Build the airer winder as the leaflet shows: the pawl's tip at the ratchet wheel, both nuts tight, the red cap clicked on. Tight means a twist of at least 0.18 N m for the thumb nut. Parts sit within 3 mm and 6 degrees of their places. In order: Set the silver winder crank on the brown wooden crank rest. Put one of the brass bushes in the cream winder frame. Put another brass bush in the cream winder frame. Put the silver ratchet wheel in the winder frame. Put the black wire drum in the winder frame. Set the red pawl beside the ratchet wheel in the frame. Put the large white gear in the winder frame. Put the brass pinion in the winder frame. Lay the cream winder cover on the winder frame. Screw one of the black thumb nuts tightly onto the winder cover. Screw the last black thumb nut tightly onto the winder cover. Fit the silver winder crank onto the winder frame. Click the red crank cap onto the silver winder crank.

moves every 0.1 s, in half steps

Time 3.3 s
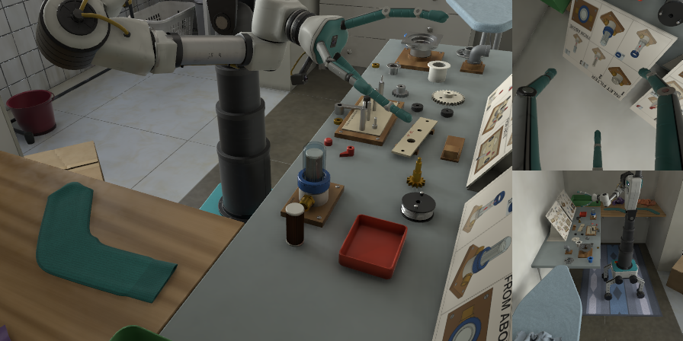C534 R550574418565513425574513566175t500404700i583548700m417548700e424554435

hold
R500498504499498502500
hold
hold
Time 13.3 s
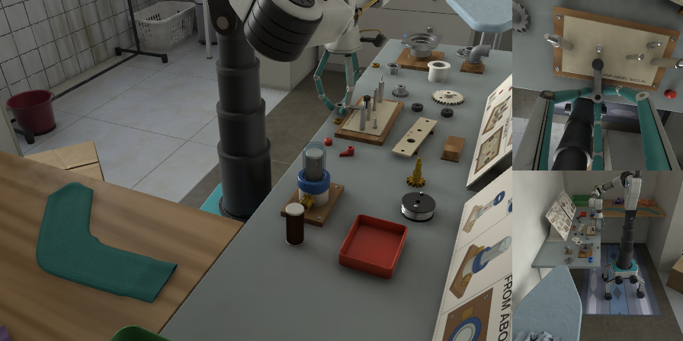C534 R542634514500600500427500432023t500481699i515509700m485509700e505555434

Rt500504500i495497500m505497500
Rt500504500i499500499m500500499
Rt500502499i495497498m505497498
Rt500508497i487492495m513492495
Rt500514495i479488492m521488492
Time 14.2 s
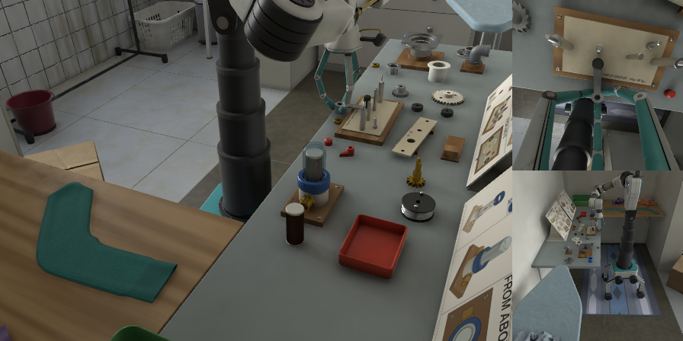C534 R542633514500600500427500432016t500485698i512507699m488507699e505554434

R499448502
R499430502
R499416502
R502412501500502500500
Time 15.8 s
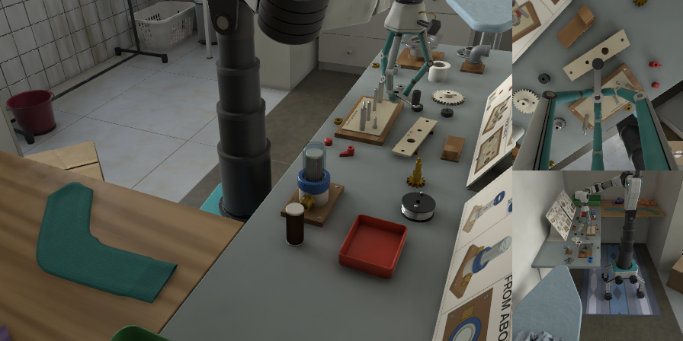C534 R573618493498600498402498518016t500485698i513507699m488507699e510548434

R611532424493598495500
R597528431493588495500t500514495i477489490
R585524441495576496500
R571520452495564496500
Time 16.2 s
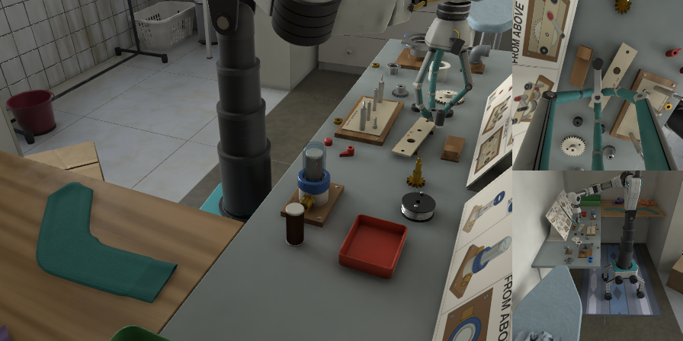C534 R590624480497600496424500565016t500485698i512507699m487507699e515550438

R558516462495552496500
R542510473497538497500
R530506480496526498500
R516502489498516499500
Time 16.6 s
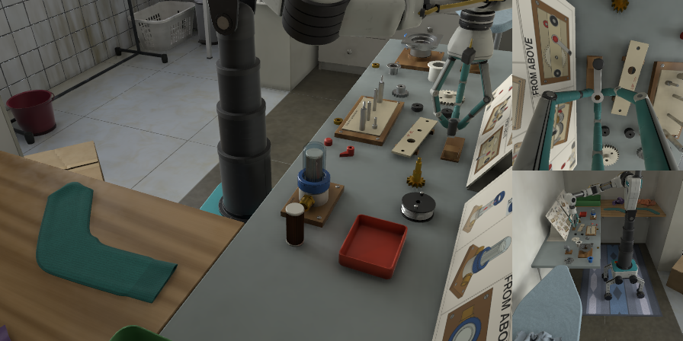C534 R598626474497600496442502582016t500485698i512507699m487507699e519551441

hold
hold
R499496502499500497500
hold
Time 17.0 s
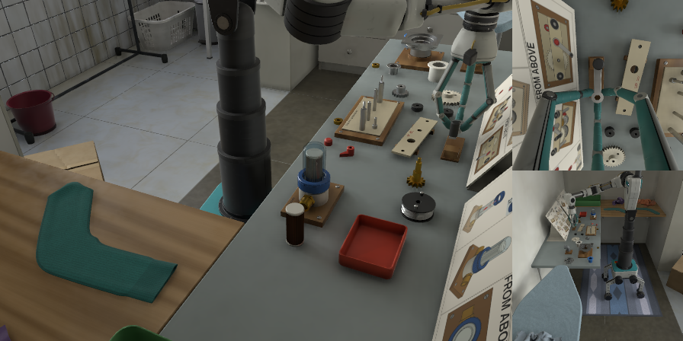C534 R599627474497600495445502584016t500485698i512507699m487507699e519551441

hold
hold
R499508502502500501500
R500520500506498502500
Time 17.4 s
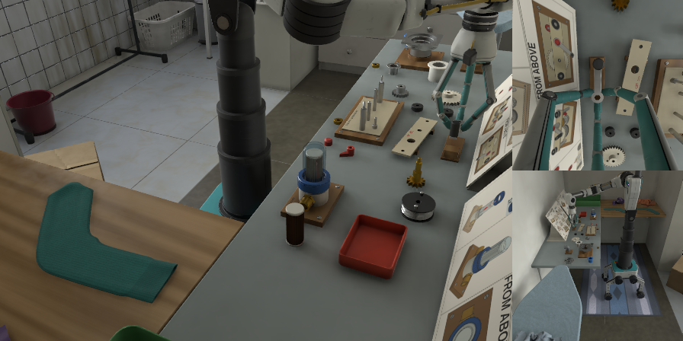C534 R599627473498600495445503584016t500485698i512507699m487507699e519551441

R500526500
R502526501506498502500
R500520500
R500516500
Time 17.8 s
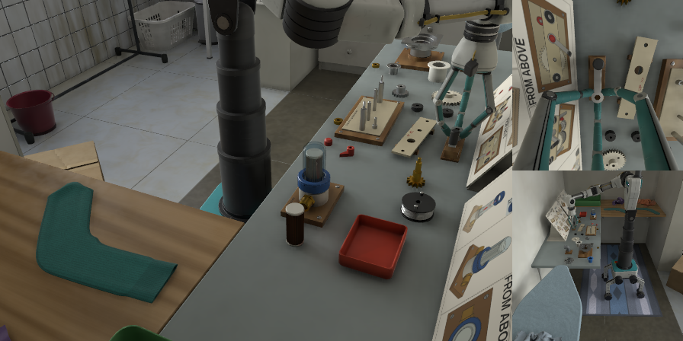C534 R599631473496600498444499583016t500485698i512507699m487507699e519553442

hold
R499504502
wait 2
Ri478488490m522489491
Rt500511497i483491493m517492494
Rt500504499i494497498m506497498
R499496502t500499500i500501500m499500500
Rt500499500i501501500m499501500
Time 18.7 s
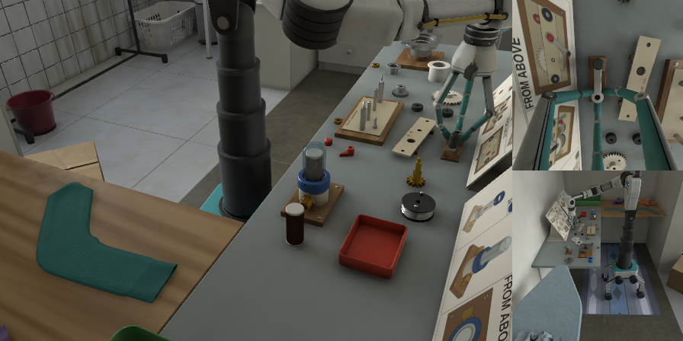C534 R599633473496600499444499583019t500483699i514508700m486508700e519553442

R498492504t500498500i501501500m499501500
R498480506t500498500i502501500m498501500
R498466510500498500500t500494500i506503500m494503500
R495456522500496500500t500494500i506503500
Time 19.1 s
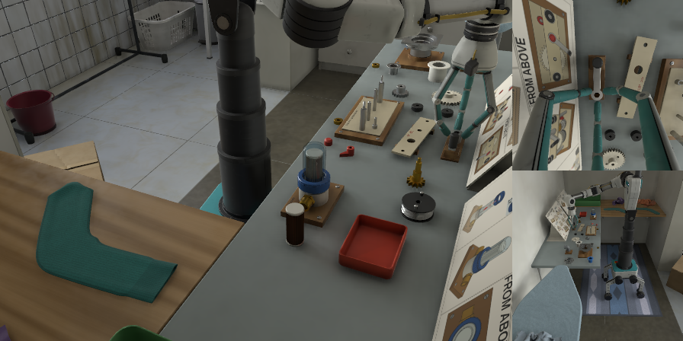C534 R599630474497600499444499583029t500479699i518510700m482510700e519552442

R491454542500492500500
R485464570500488500500t500499501
R480478596500484500500
R475490622502478501500
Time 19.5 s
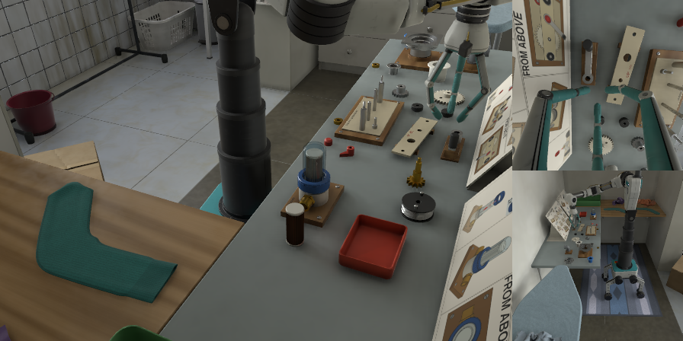C534 R597625485497600498438499579034t500476700i521512700m480512700e521551443

R473496643503474499500
R470500655503472499500
R467500662501472498500
R467500662500472500500
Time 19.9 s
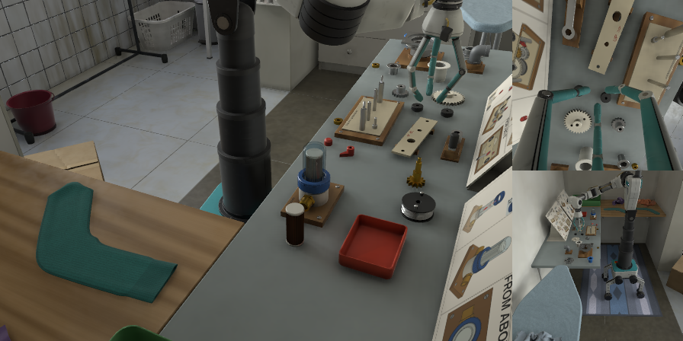C534 R593625509498600499427499568034t500476700i521512700m480512700e527555450

R466500664500472500500
R468500665502470501500
R468500665503470499500
R469500663503470499500
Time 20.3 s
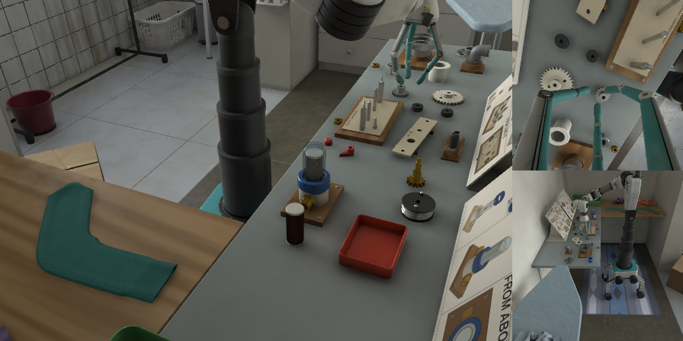C534 R588625535498600499417499555034t500476700i521512700m480512700e535558463

R466500664501470498500
R466500664501472498500
R467500662501472498500
R469500652501474498500
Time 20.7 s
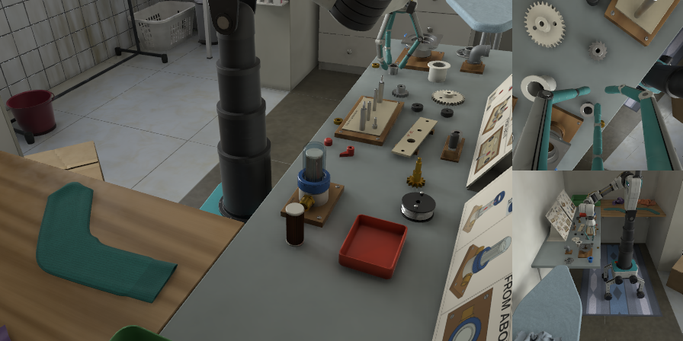C534 R583626562499600499409499541034t500476700i521512700m480512700e543560481

R471500642503474499500
R476504620503478499500
R479508598501482498500
R485514570501488498500
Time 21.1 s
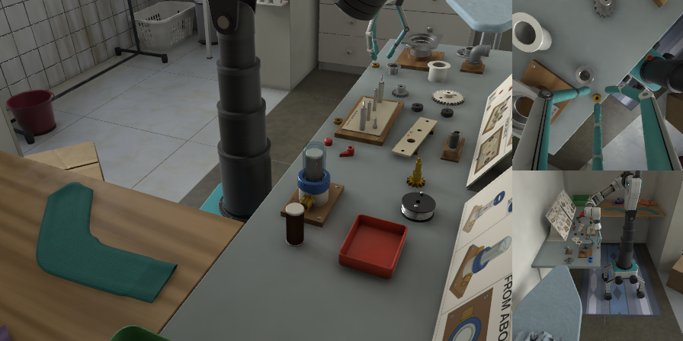C534 R580627581500600499405500530034t500476700i521512700m480512700e548560497

R490516544
R494514524500496500500
hold
hold
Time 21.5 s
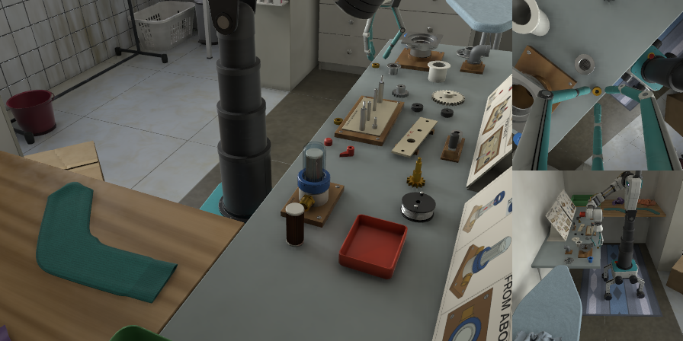C534 R579629585500600499404500528034t500476700i521512700m480512700e548561501

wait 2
R499508502
R501518503503500499500
R501530503
R501532503
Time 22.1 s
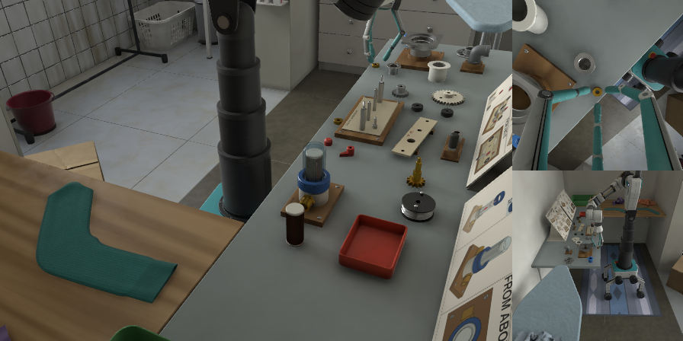C534 R579631585500600500404500527034t500476700i521512700m480512700e547562501

R499530502
R499524502
R499514502
hold
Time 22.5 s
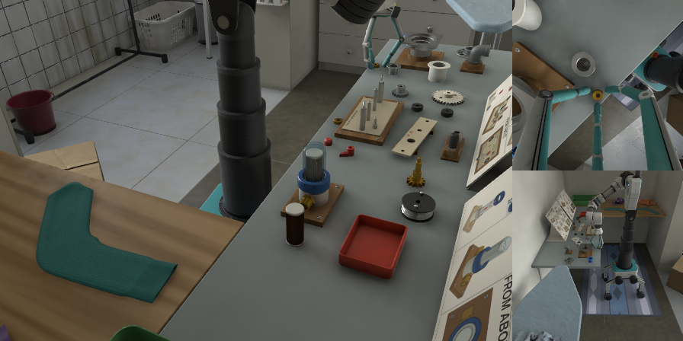C534 R579635585500600500404500527034t500476700i520512700m480512700e547563502

hold
Rt500503500i497499500m503499500
Rt500505500i496498500m505498500
Rt500505500
Rt500505500i496497500m504497500
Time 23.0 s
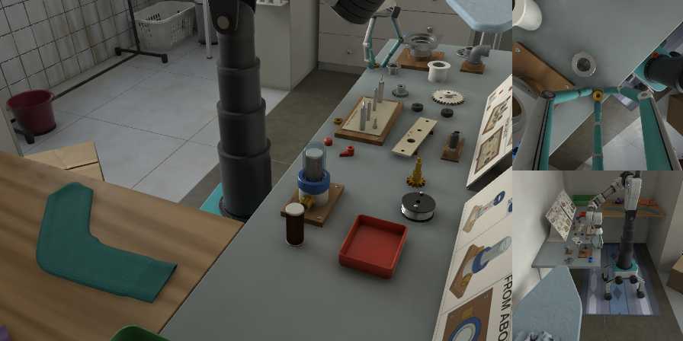C534 R579635585500600501404500527026t500481700i517510699m483510700e547563502

Rt500505500i496498500m504497500
Rt500505500i496498500m504497500
Rt500505500i496498500m504497500
Rt500502499i498499499m502499499
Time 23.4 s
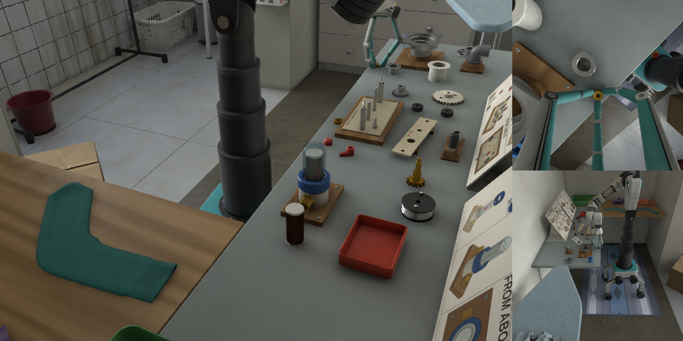C534 R579635585500600501404500527019t500485700i515509700m486508700e547563502

Rt500506498i493496497m508496497
Rt500509496i488493495m513493495
Rt500511496i486492495m514492494
R497494501
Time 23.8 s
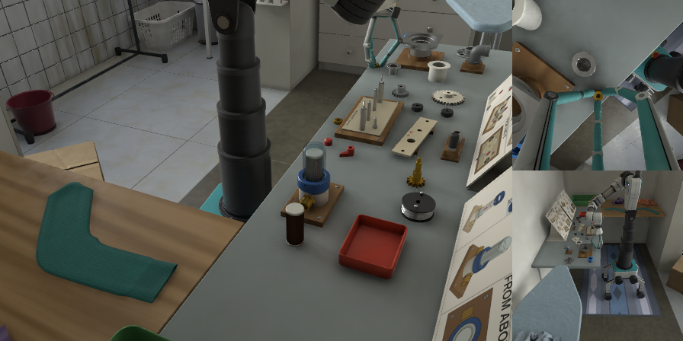C534 R579636585500600501404500527017t500486699i514508699m488508699e546563502

R498484499m513492495
R498466495
R497452488
R491448470
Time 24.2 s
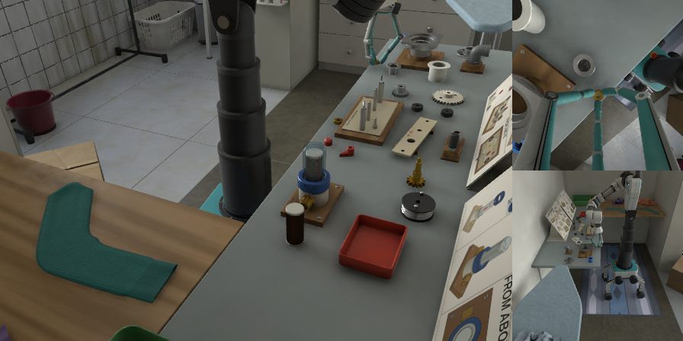C534 R579632584500600501404500528016t500487699i514508699m488508699e547562500

R488450451500502500500
R482456427
R479460408500504500500
R473462386
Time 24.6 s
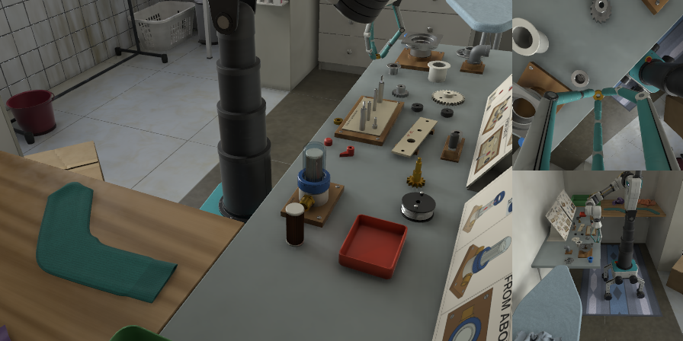C534 R577624574501600501404500529016t500487699i514508699m488508699e546560490

R471462372497504501500
R469460360497504501500
R468458353499506502500e441484370
R467458350499506502500
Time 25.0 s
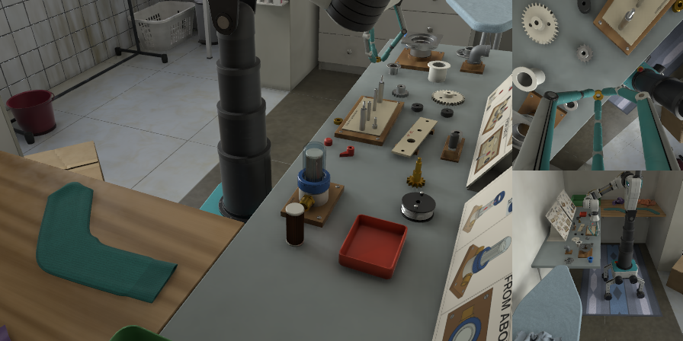C534 R572618552501600501405501531016t500487699i514508699m488508699e540557469

R466458352t500509497i485493495m513491495
R467460359497504501500
R470460367497504501500
R473464381497504501500
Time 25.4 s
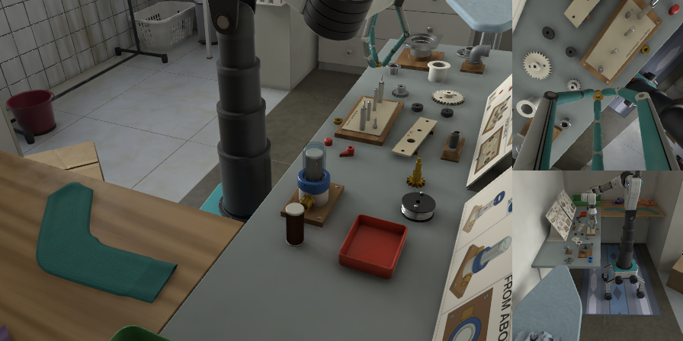C534 R567612528501600501406500533016t500486699i513508699m487507699e527553450

R475470397499504502500
R480482415
R484494432
R487512449497502501500
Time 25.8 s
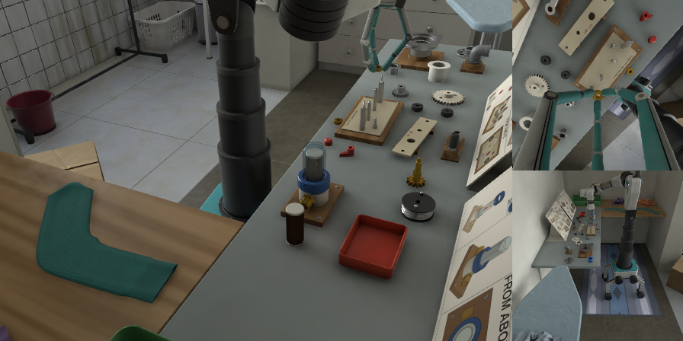C534 R563609513500600501406500535016t500486699i513508699m487507699e516549438

R491526466
R495532481
R497528492i487492495m514493495
R499518497
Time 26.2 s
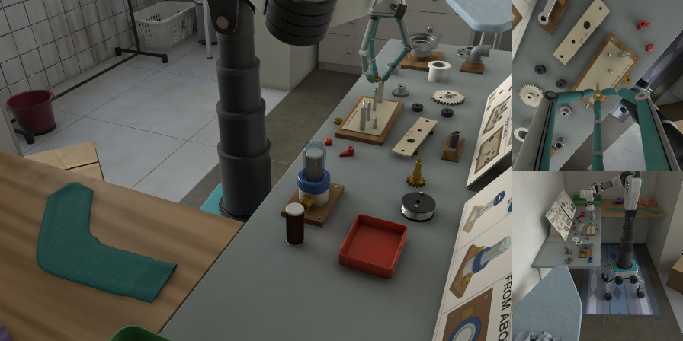C534 R562612508500600500407500536016t500486699i513508699m487507699e512549436

hold
R498502504
hold
hold
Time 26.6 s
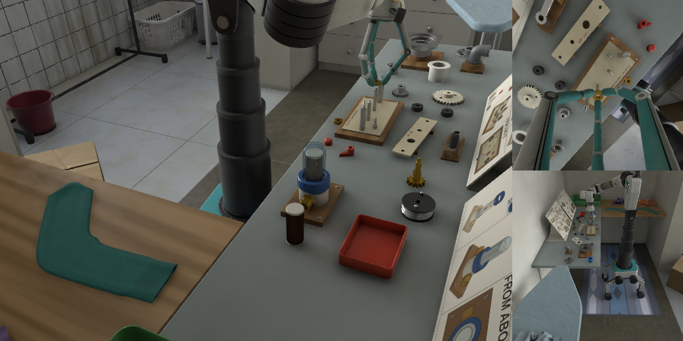C534 R562614508500600500407500536016t500486699i513508699m488508699e512550436

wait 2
R501506503501500498500
R501516503
R501520503
R501520503
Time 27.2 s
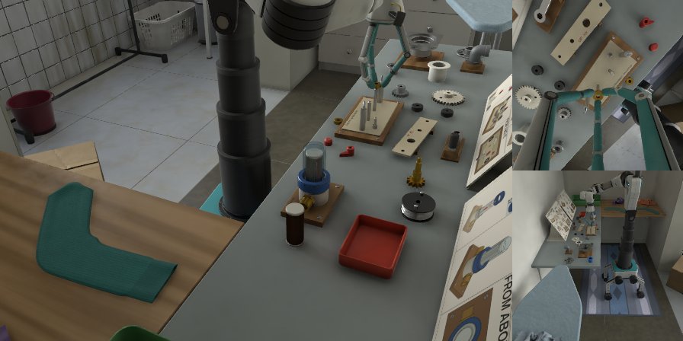C534 R562617508500600500407500536016t500486699i513508699m488508699e511551436

R501520503
R498526504
R498538504
R498550504
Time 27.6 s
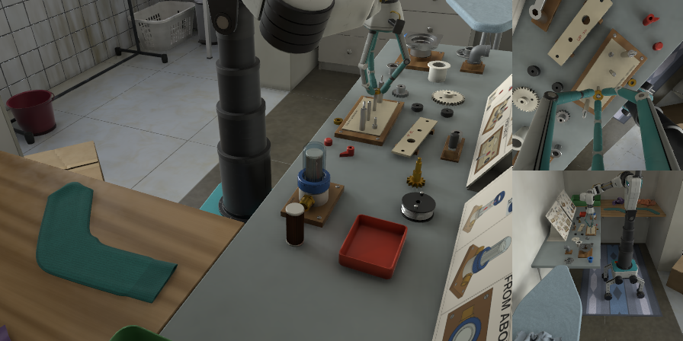C534 R563621508500600500407500536016t500486699i513508699m488508699e510553436

R499554502
R499552502
R499542502
R499530502
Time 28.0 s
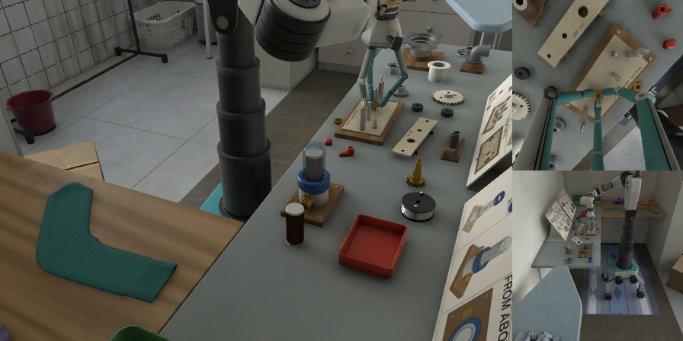C534 R563630508500600500407500536016t500486699i513508699m488508699e509556437

R499516502
hold
R498502504
hold
Ri486494495m513491495
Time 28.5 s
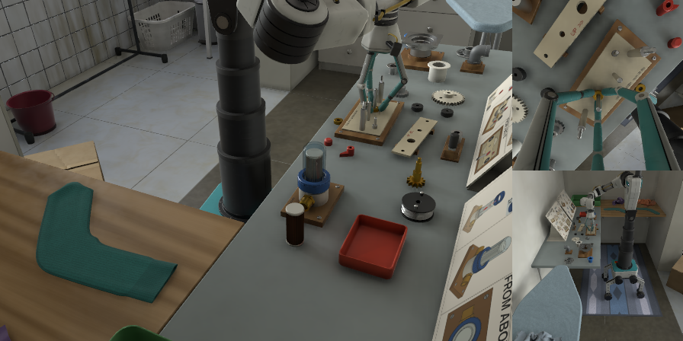C534 R563632508501600500407500536016t500486699i514508699m488508699e508557437

hold
Rt500504499i493497498m507496498
R499498502t500501500i500500501m501500500
Rt500499500i501500500m499501500
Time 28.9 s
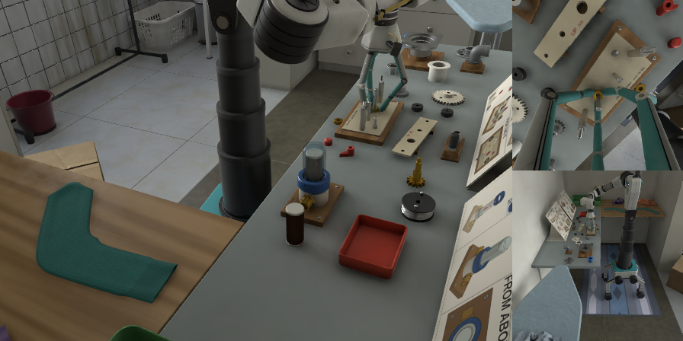C534 R563632508501600500407500536018t500485699i514508699m487508699e508557437

R499496502t500499500i501501500m498501500
R499488502t500498500i502501500m498501500
R498476504t500497500i502501500m498501500
R498456504t500493500i505503500m495503500
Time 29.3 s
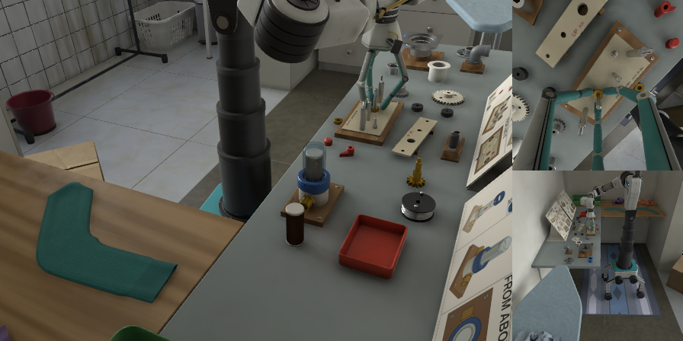C534 R563630508501600500407500536024t500482699i517510699m485510699e508556437

R498436504m495502500
R499416502t500496500
R499402502t500498500
R497404503500498500500
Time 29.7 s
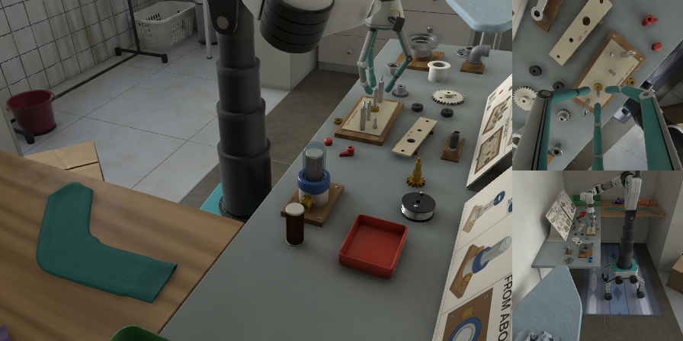C534 R563617508501600500407501536034t500477699i520512699m480512699e510552436

R493414501500494500500
R484440502499484502500
R473468501499470502500
R462502503499454502500
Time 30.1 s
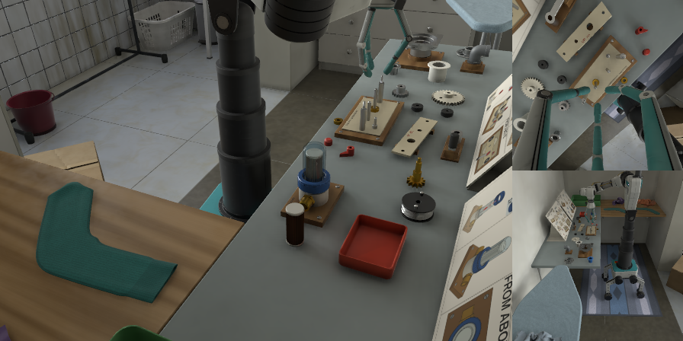C534 R560608508501600500403501526034t500476699i520512699m480512699e512547435

R447536501500438500500
R434562502500422500500
R423578501500410500500
R423580501500410500500
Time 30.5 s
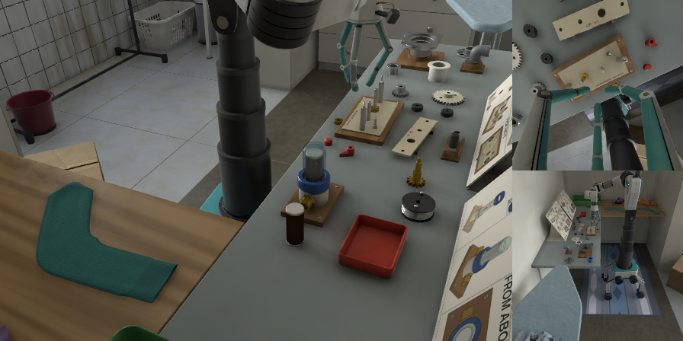C534 R550617508500600500401501483034t500476699i520512699m480512699e506549432

R429572502500418500500e452504479
R443558501500434500500m499500500
R458542501500452500500
R472526503500468500500
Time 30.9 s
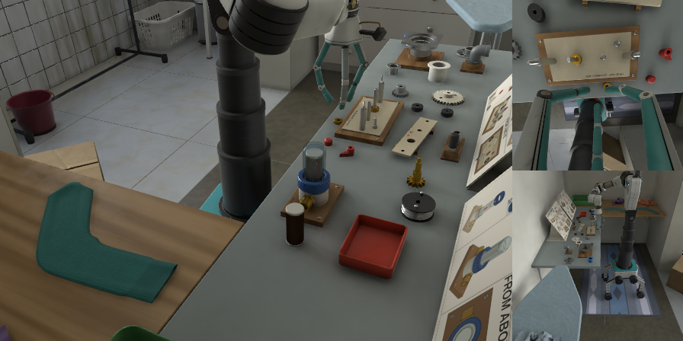C534 R541627507501600500414501449035t500476699i520512699m479512699e500550429

hold
hold
R499500502
hold
hold
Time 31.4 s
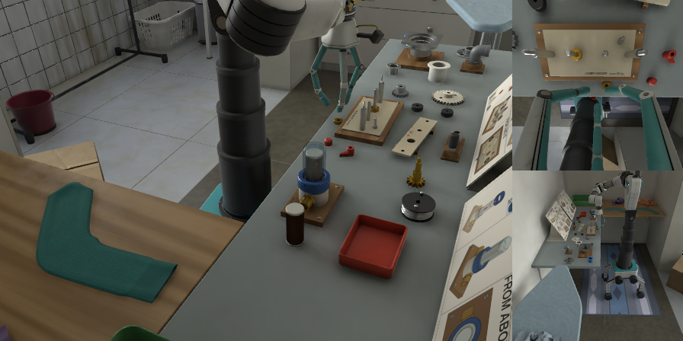C534 R540628507500600500417501445035t500476699i520512699m479512699e499550429

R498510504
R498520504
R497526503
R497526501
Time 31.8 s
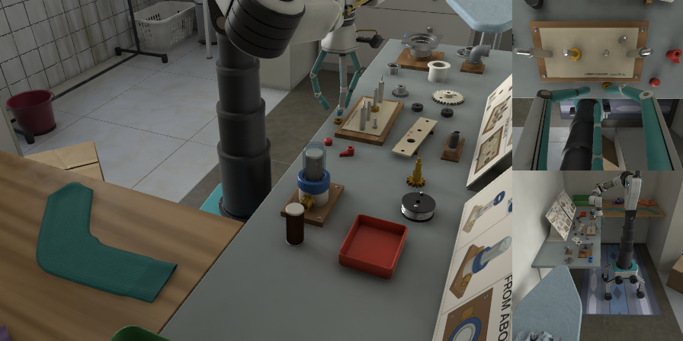C534 R540631508500600500416501445035t500476699i520512699m479512699e498551429

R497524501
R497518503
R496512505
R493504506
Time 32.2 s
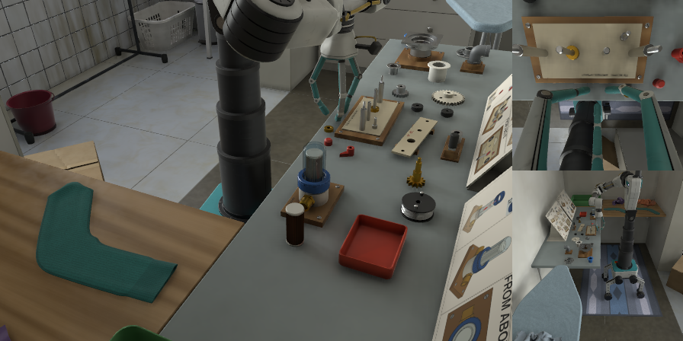C534 R539635508500600500416501445035t500476699i520512699m479512699e497552430

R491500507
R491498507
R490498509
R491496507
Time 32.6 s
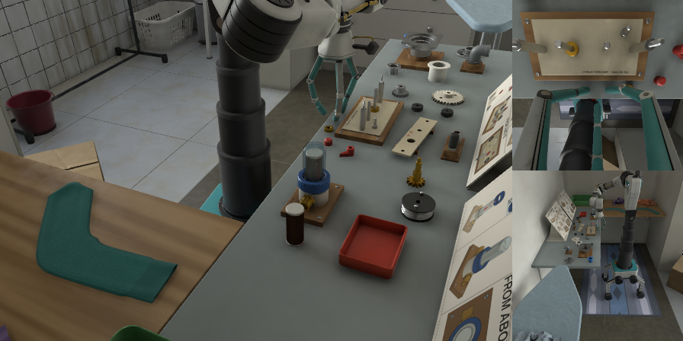C534 R538635508500600500416501445035t500476699i520512699m479512699e497553430

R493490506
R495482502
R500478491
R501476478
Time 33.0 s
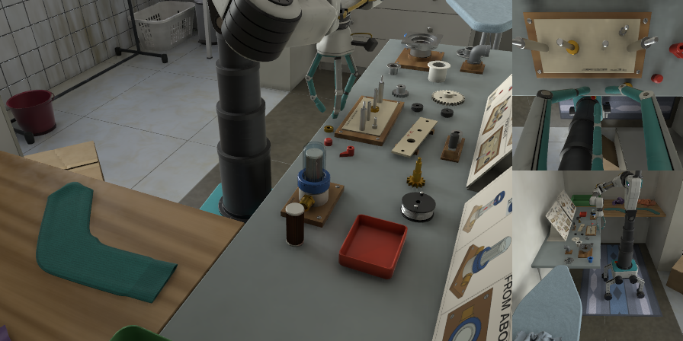C534 R537632508500600500416501445035t500476699i520512699m479512699e497552429

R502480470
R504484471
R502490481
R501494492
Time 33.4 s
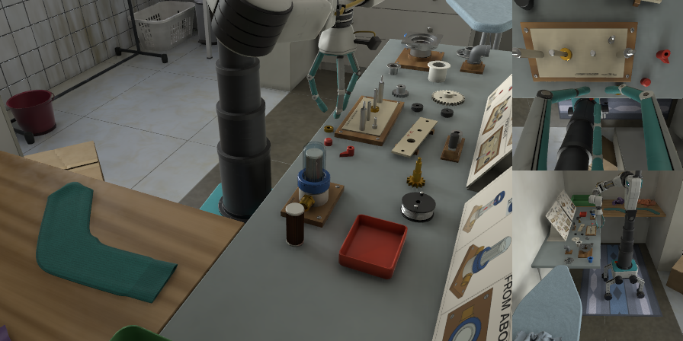C534 R538630503500600501416501445035t500476699i520512699m479512699e494549427

hold
hold
hold
R493498491497500501500
R488496477
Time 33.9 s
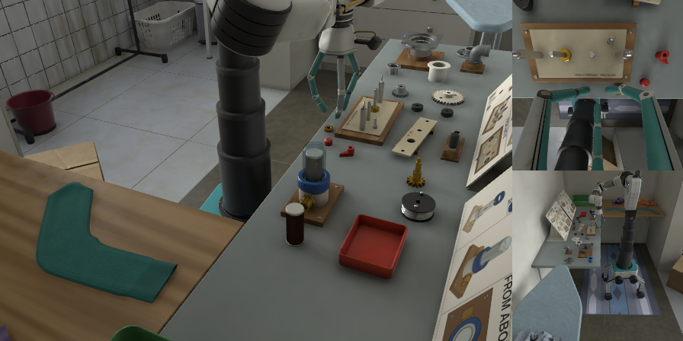C534 R538630503500600500416500445035t500476699i520512699m479512699e493549426

R482496462
R477496453
R478496456
R483496464
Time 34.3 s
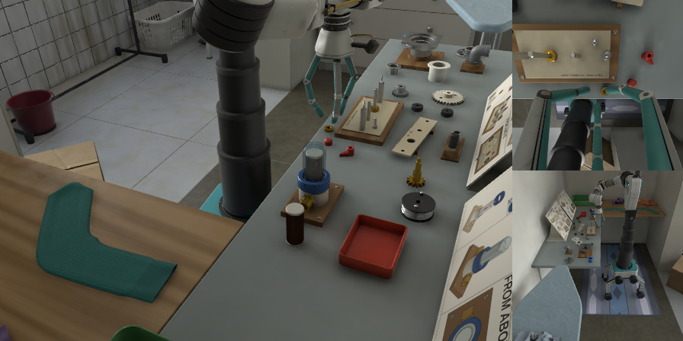C534 R535630496500600500416500445035t500476699i520512699m479512699e486545423

R489496480
hold
hold
R499498502
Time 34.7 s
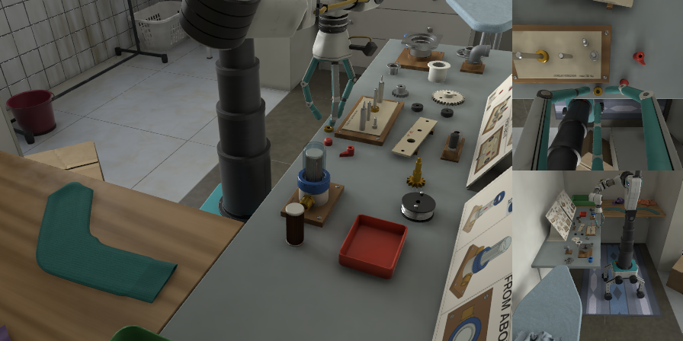C534 R533629493500600500416500445035t500476699i520512699m479512699e483544422

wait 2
R499502502m501500500
R499508502t500508498i490494497m511494497
R498512504t500501500i499499500m502499500
R498512504t500506499i493496498m507496498
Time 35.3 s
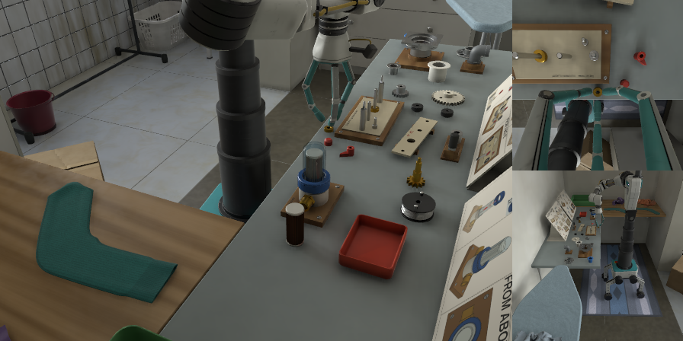C534 R533631493500600500416500445025t500480698i516509698m485509698e483544422

R499512502t500498502i503502502m496502502
R499512502t500499501
R499512502
R498512504
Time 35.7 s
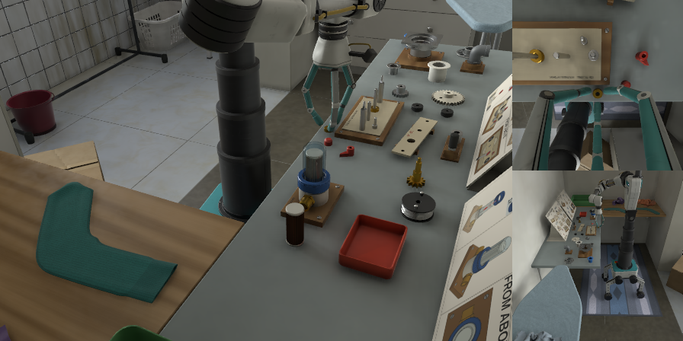C534 R533633493500600499416500445028t500479700i517510699m482510700e483545422

R498514504
R498516504
R499512502
hold
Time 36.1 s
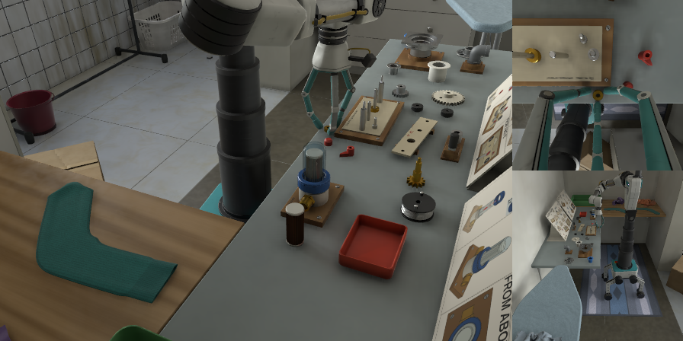C534 R533635493500600500416500445028t500479700i518510700m482510700e483546423

hold
Rt500503500i498498500m503499500
Rt500505500i496497500m505498500
Rt500505500
Rt500505500i496498500m504498500
